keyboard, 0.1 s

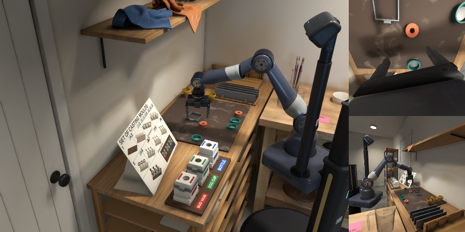R 120 927 1619, 1 99 11, 99 0 -12, 100. Base. Camera 1050, 0 50 87, 100 1 0

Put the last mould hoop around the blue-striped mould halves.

> a1 f7 w25 k1 e4
